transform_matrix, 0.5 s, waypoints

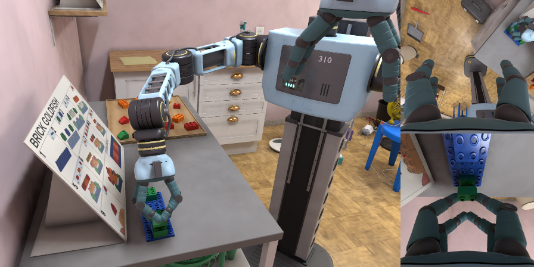R 651 -99 66, 24 37 -90, -83 56 1, 25, tips 19 -20 130, 19 21 131, -19 5 126, -19 -6 126. L 559 165 406, 0 0 -100, 0 -100 0, 112, tips 19 66 131, 19 -66 131, -19 -66 131, -19 66 131. Base. Camera 997 248 511, -72 -52 -45, -60 80 4
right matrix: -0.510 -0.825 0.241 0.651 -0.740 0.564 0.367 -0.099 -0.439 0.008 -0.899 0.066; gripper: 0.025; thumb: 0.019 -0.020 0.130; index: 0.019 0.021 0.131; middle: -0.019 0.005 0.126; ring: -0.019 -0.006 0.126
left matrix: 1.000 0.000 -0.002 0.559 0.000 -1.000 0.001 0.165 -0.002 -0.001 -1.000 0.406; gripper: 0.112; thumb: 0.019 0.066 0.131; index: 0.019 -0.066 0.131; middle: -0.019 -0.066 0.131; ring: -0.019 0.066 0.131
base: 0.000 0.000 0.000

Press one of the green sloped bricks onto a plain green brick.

right matrix: -0.509 -0.826 0.241 0.651 -0.740 0.564 0.368 -0.100 -0.440 0.009 -0.898 0.052; gripper: 0.010; thumb: 0.019 0.001 0.122; index: 0.019 -0.011 0.115; middle: -0.019 -0.010 0.117; ring: -0.019 0.009 0.117
left matrix: 1.000 0.000 -0.003 0.559 0.000 -1.000 0.001 0.165 -0.003 -0.001 -1.000 0.406
